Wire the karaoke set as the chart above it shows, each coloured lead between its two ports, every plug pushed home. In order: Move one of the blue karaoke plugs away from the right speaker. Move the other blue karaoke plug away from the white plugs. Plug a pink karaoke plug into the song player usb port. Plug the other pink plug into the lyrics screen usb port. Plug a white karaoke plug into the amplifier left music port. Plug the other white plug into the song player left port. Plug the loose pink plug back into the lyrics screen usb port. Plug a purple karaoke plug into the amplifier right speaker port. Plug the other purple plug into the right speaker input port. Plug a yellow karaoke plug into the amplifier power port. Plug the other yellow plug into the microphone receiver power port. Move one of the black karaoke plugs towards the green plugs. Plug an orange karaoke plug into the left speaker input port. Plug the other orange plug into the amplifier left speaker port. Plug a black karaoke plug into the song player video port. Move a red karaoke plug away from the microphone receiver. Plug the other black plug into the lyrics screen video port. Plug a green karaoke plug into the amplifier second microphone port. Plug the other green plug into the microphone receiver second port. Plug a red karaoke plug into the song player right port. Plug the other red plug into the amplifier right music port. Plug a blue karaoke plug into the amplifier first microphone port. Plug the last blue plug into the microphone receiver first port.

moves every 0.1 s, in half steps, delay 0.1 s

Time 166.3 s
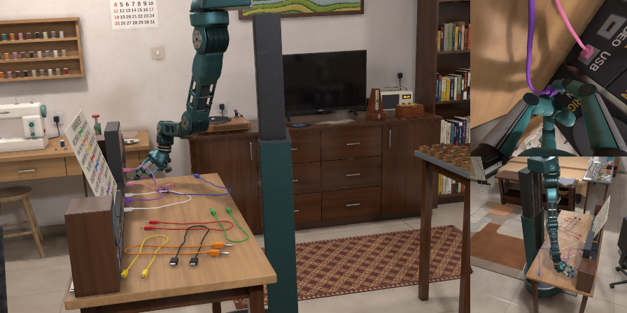C513 R390642800426565485436424486023t500530605i513508650m488507649e462576746

R460456517
R456452518514500509500
R454448519
R457446522
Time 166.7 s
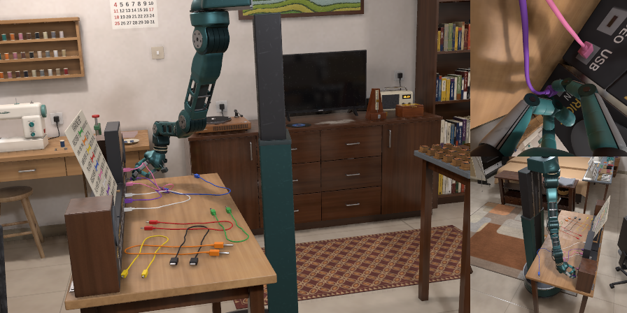C513 R386642799426566485436424486022t500530605i513508650m488507649e459575747

R461446524515500514500
hold
Rt500500501
R463444524517500513500
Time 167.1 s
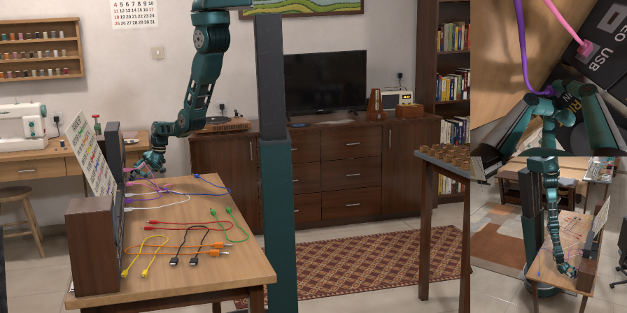C513 R385642799426566485436424487022t500530605i513508649m488507649e458574747

hold
hold
R453440524
R446438525t500499499
R438436523518498514500
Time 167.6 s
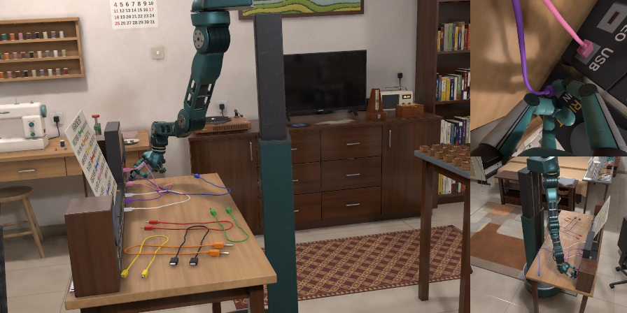C513 R385642799426566485435425488022t500530606i513508649m488507648e457574747

R442438525
R449436525519500516500
R451434528
R460436530519498516500
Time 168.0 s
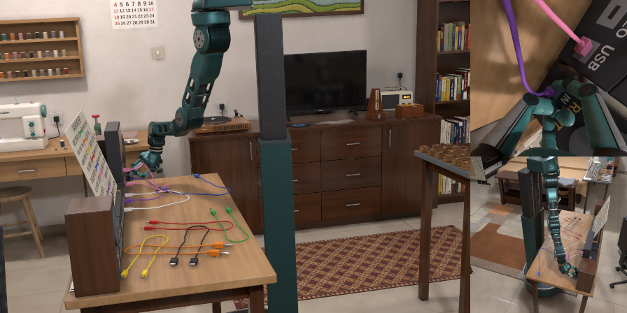C513 R382642798426566485435425488022t500529605i513507648m487507648e456573748

R471438529518498514500
R481442529
R489446528
R489448525
